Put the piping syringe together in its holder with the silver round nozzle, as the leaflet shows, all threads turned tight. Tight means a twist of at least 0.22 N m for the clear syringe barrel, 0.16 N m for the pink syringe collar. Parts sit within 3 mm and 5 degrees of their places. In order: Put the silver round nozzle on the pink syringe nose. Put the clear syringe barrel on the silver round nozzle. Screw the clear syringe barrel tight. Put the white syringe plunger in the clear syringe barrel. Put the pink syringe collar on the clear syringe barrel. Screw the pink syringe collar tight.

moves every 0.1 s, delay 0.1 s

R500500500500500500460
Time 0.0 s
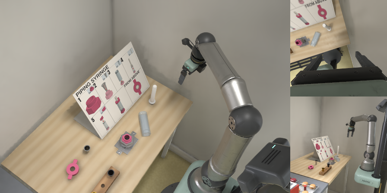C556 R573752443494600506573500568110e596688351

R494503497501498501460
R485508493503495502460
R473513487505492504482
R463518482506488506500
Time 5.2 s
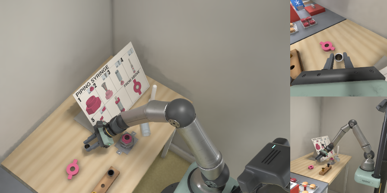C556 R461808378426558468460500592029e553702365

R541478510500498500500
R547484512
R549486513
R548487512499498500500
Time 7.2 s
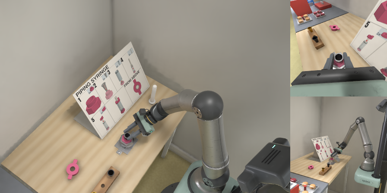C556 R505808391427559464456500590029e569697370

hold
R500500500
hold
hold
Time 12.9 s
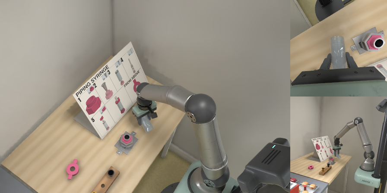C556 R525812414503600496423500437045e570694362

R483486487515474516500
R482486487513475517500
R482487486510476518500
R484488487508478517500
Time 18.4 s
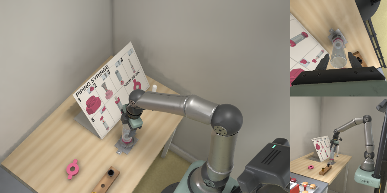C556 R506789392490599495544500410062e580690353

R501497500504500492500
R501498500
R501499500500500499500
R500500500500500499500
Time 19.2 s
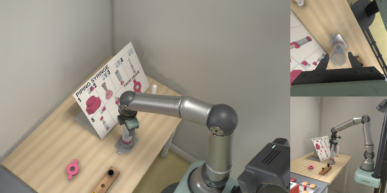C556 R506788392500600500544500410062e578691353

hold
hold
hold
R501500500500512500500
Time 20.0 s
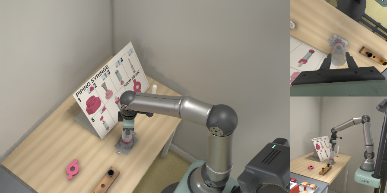C556 R506788392500600500480500402045e577691352

R500501500500554500500
R500501501500553500500
R500501501501553500500
R500501501501554500500
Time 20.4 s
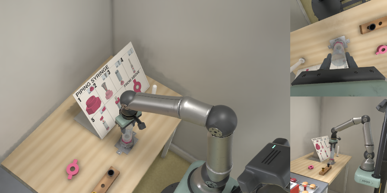C556 R506788392500600499414500448045e577691352

R500501501501554500500
R500501501501554500500
R500501501501553499500
R500501501500553500500
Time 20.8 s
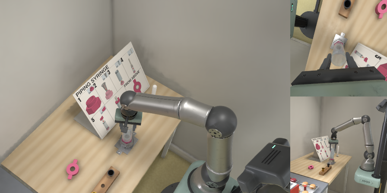C556 R506788392500600500404500528045e576691351

R501501500500554500500
R501501500501554500500
R500501500501553499500
R500501501500554500500
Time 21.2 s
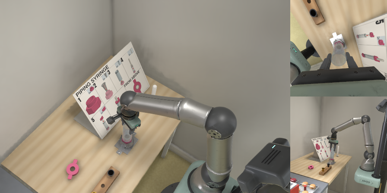C556 R506788392500600500456500590045e576691350

R500501501500554500500
R500501500501541500500
R500501500501519500500
hold
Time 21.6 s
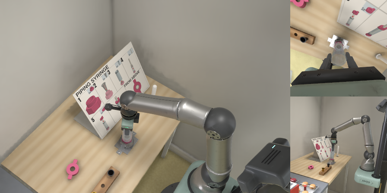C556 R506788392500600499513501599045e576691350

hold
R500501501501499500512
hold
hold
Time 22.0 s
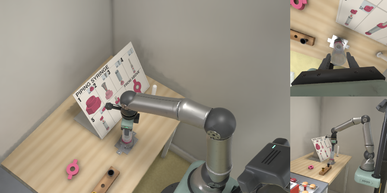C556 R506789392500600500513500599057e576691350

hold
R500500499500496500500
R500500500500479500500
R500500500500460500500
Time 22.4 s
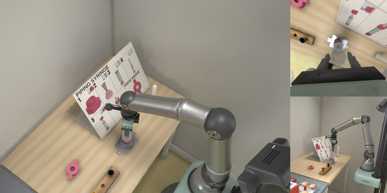C556 R506789392500600500499500600057e576691350

R500500500500451500500
R500500500500449500500
R500500501500450500500
R500500500500450500500
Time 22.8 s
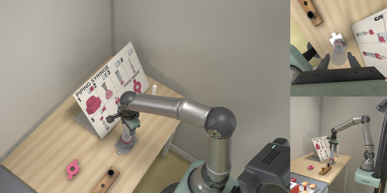C556 R506789392500600500430500571057e576691351

R500500500500450500500
R500500500500450500500
R500500500500450500500
R500500500500450500500
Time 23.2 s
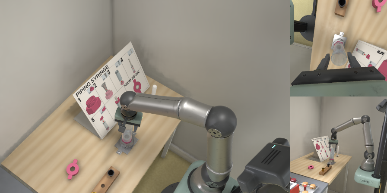C556 R506789392500600500400500501057e577691351

R500500500500449500500
R500500500500449500500
R500500500500450500500
R500500500500450500500
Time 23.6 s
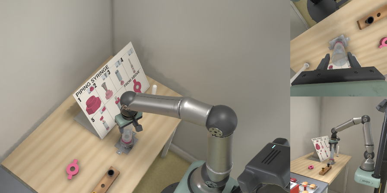C556 R506789392500600500428500430057e577691352

R500500500500450500500
R500500500500450500500
R500500500500450500500
R500500500500450500500
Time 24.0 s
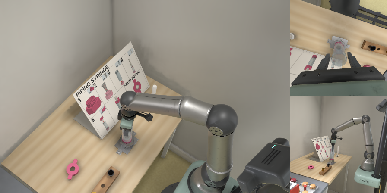C556 R506789392500600500497500400057e578691353

R500500500500449500500
R500500500500450500500
R500500500500450500500
R500500500500449500500
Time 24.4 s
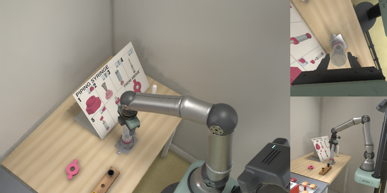C556 R506789392500600500569500427057e578691354

R500500500500450500500
R500500500501450500500
R500500500500450500500
R500500500500450500500
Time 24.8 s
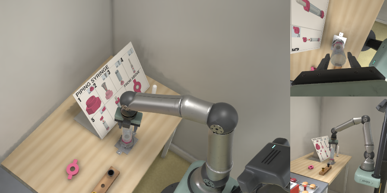C556 R506789392500600500600500497057e578691355

R500500500500450500500
R500500500500453500500
R500500500500471500500
R500500500
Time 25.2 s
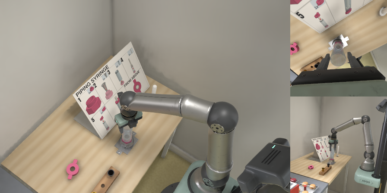C556 R506789392500600500582500557057e579691355

R500500500500499500500
hold
R500500500500500500483
hold
hold
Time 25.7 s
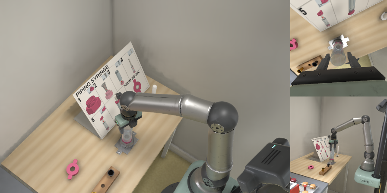C556 R506789392500600500582500558046e579691355

hold
R500500500500504500500
R500500500500522500494
R500500500500541500500
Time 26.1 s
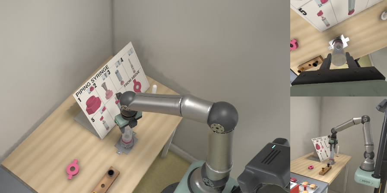C556 R506789392500600500586500552045e579691355

R500500500500549500500
R500500500500550500500
R500500500501550500500
R500500501501550500500
